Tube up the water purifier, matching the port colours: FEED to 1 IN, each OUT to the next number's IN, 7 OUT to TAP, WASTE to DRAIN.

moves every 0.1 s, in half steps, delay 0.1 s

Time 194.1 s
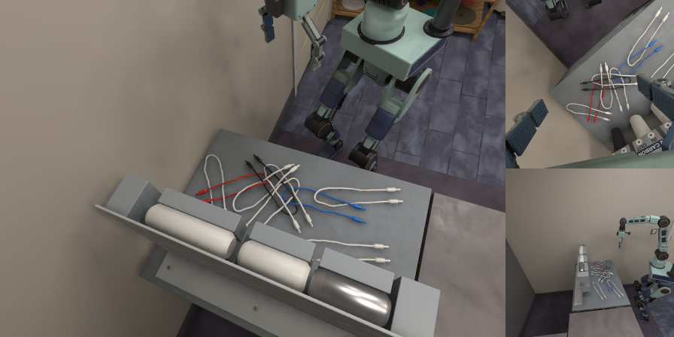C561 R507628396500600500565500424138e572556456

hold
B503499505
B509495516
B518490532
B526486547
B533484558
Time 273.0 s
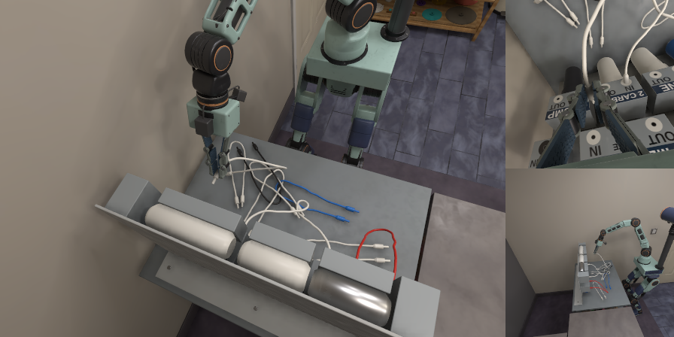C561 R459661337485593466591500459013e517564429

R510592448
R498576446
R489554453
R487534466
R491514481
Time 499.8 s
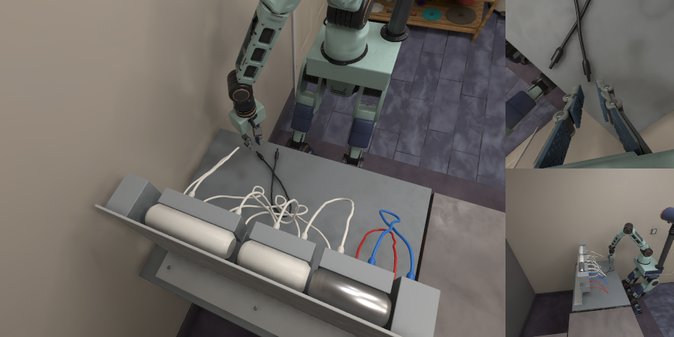C561 R473719395500600500421500438024e520576405

R527440465512500510500e576472496
R533452454525500518500e592486478
R525502464532500523500e579526437
R510552484530500526500
R499566496521500517500
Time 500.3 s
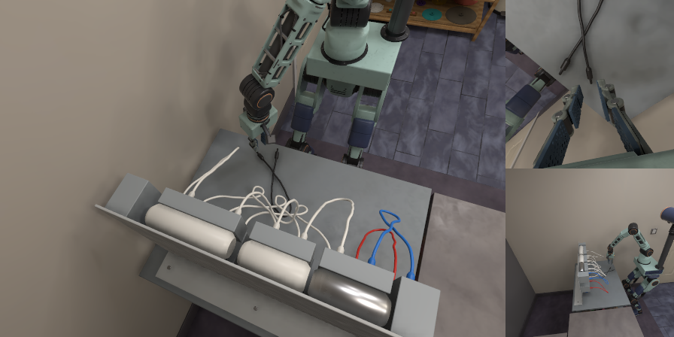C561 R479709387489598515421500438027e538573400

R498552502512500510500
R498528502
hold
hold
hold
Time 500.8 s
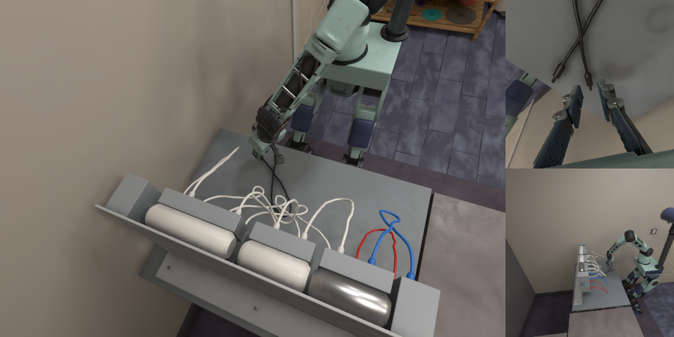C561 R479720386480594526421500439027e543584387

R498528502511510506500
R499552504518516511500
R498552502514512510500
R497534507
R497522507
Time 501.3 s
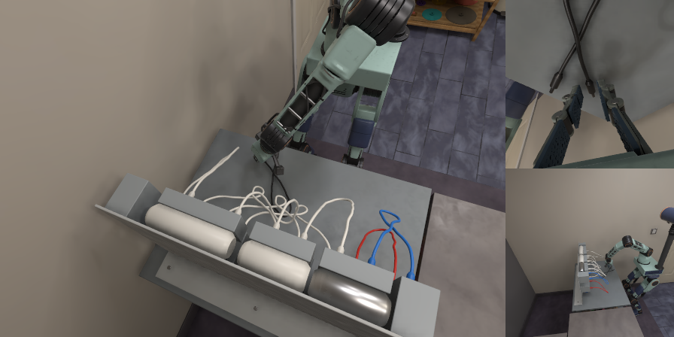C561 R479727387477591535417501444027e547595378

R498514502
R498508500500500500490
R498508500500500500490
R498510500500500500490
R500508500500500500482
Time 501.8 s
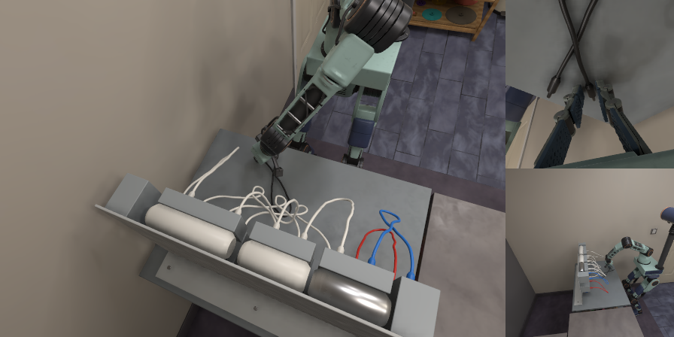C561 R478730388477590536416500446023e546597376

hold
hold
hold
hold
hold
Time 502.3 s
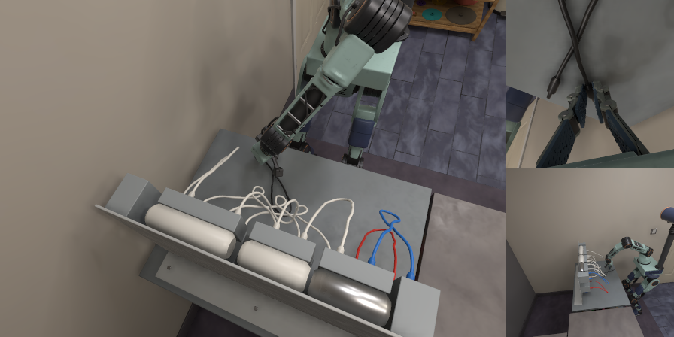C561 R478731388477590536416500446013e546598376

hold
R504480497
R509450491
R523420476
R537406462500498498500
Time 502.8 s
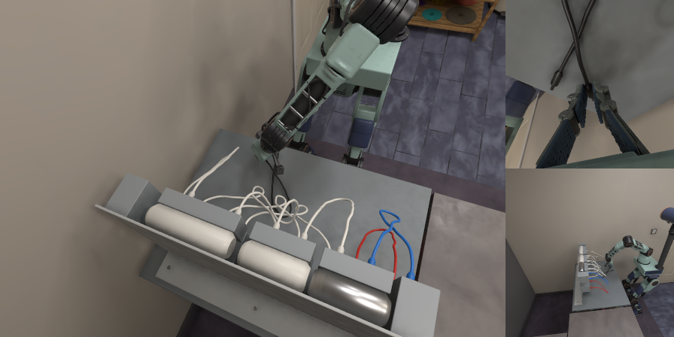C561 R480723386477591535416500446013e548594379

R544404455499486496500
R547410452499474492500
R549418450498466488500
R547424450498460486500
R547426450498456486500
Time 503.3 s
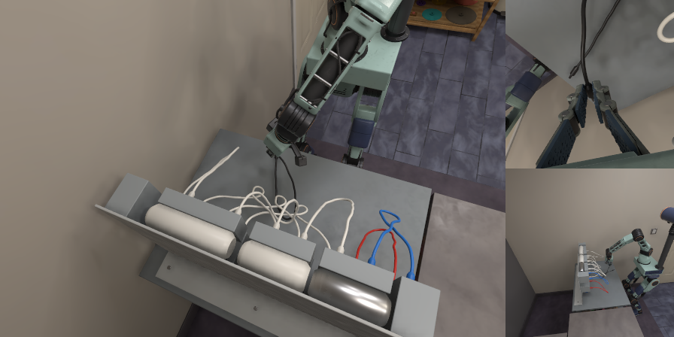C561 R492699373476593528429503429013e559577393

R546430454496456486500
R545432452494454489500
R544434455494452489500
R542436457495452491500
R540438457495452493500
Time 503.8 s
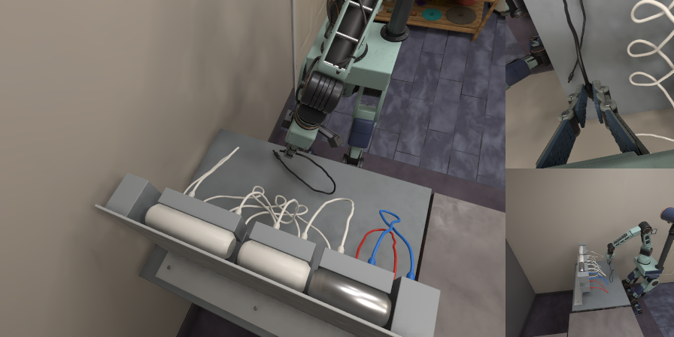C561 R504680361477596513468505406013e560564411

R542436455493450495500
R542438457493452495500
R542436457493450497500
R540436457492450499500
R540436455492450501500
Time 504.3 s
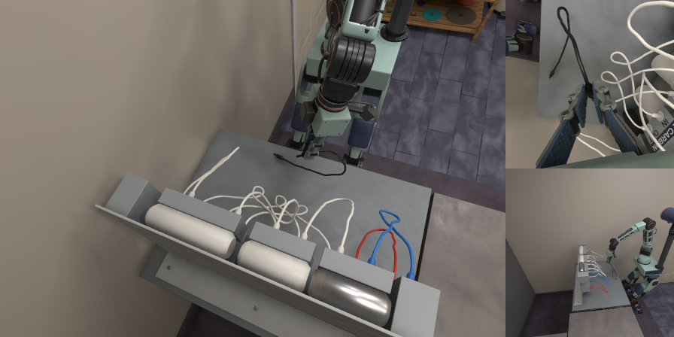C561 R516662349478598497514500401013e558558425

R538436456492452501500
R529432453492452503500
R515430453493452505500
R481438458493452507500
R450446463491452509500
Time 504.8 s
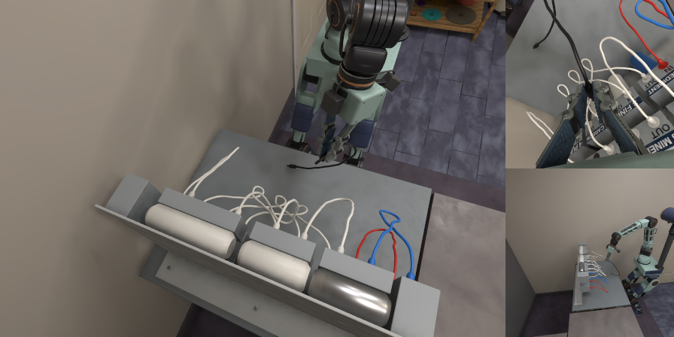C561 R523646337480596482553495416013e556556433

R424466478491454509500
R408484492491456509500
R399496500492458511500
R395502502494462513500
R393506501496472511500
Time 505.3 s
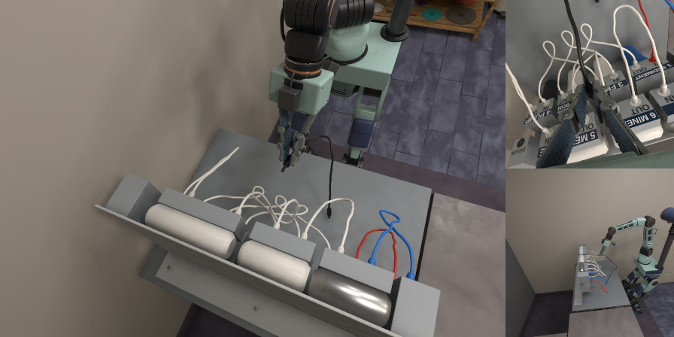C561 R499637332483592466586497449013e551556434

R388510497497484507500
R385516492
R390526481
R410536468
R431542458
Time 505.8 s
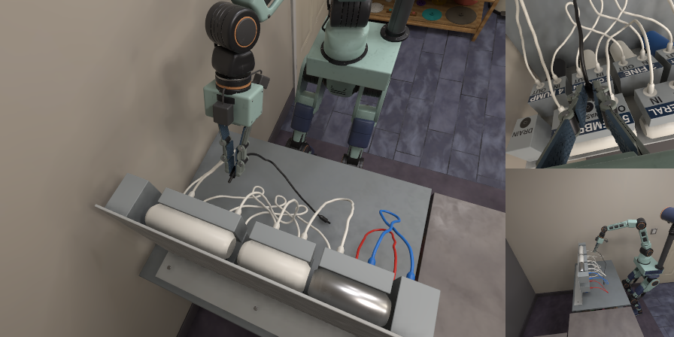C561 R469642330484591463591499459013e542561420

R457538458
R480530465
R495516479498500502500
hold
R502500500
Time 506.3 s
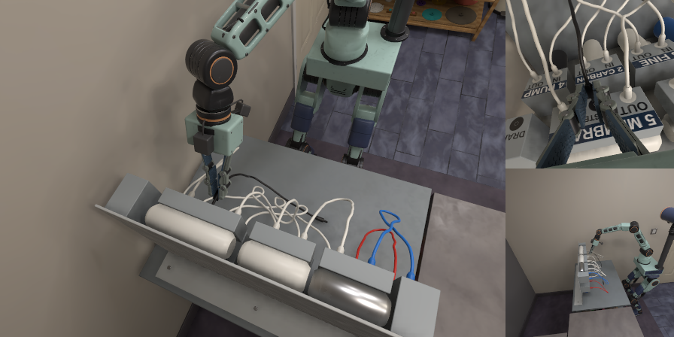C561 R461650321483591462591500459013e534569408

hold
hold
hold
hold
hold
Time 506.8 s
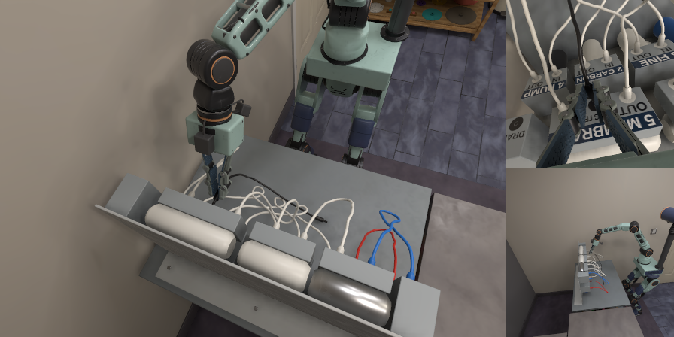C561 R461650321483591462591500459013e534568408

hold
hold
hold
hold
R496502490498498500500
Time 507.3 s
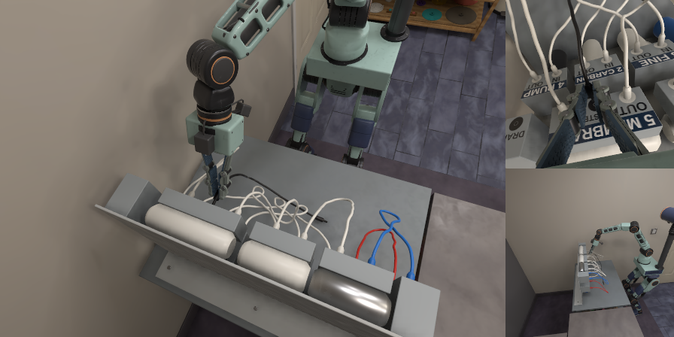C561 R461650321483591462591500459013e534568408

R493502481498496502500
R491502481498496502500
R494502485
R494500489
R494500487
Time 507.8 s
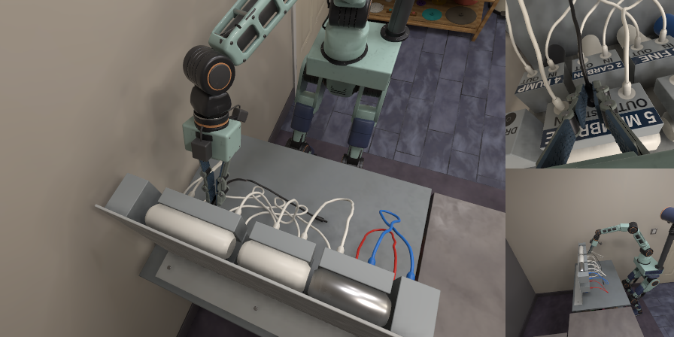C561 R459650318483590461592500461013e533570405

hold
hold
R497500492
hold
R496502490
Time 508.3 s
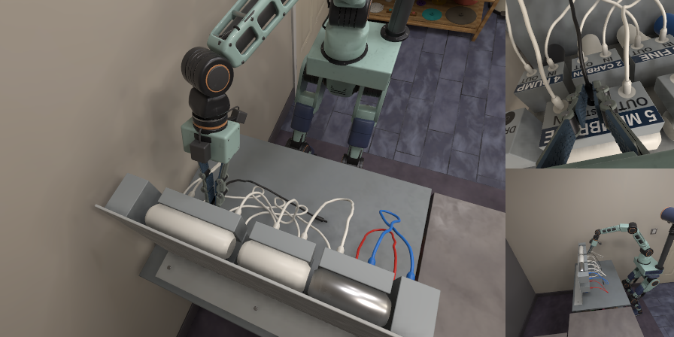C561 R459650317483591461592500461013e532571404

R494502485
R490502477
R488502474
R487502470
R484502460
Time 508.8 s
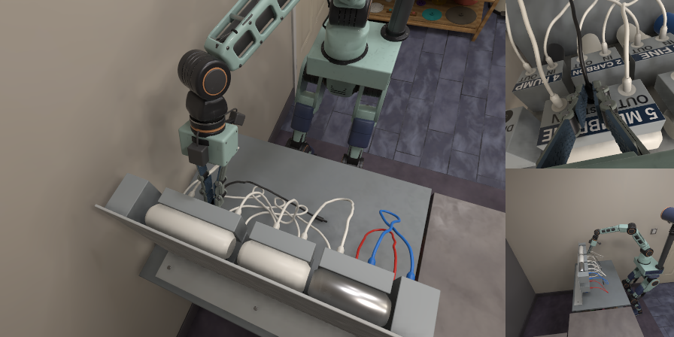C561 R458650316484591462592500461013e531573403

R481502454
R484502462
hold
R490502477
R494502489
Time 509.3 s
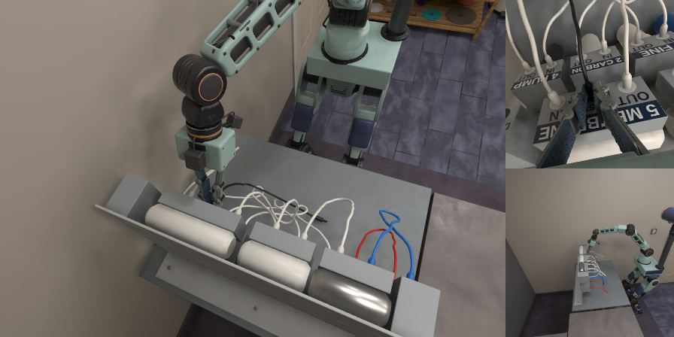C561 R458650314485592464592500461013e529576400

R500502498
R503502504e514488510
R500502502
R500500498500500500513
R499500496
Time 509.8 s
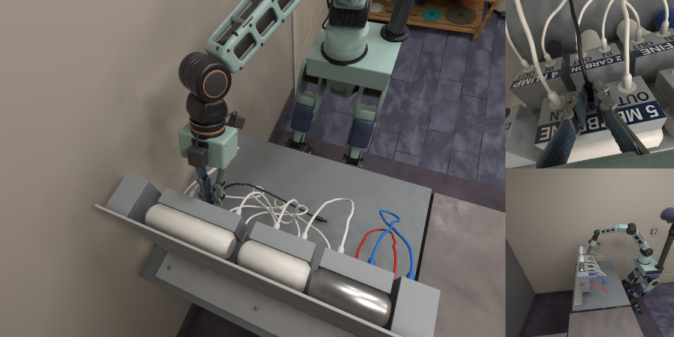C561 R458650314483590461592500461013e532573402

hold
hold
R496502499
hold
hold
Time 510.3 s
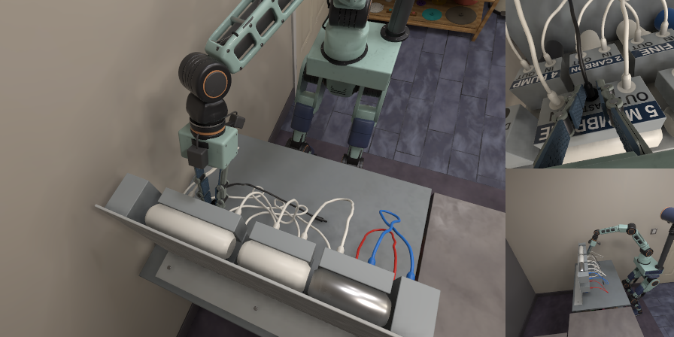C561 R458650314483590461592500461025e532573402

hold
R508480511
R520464527500498500500
R548478547503486504500
R574510557507472509500
R579532554512464512500
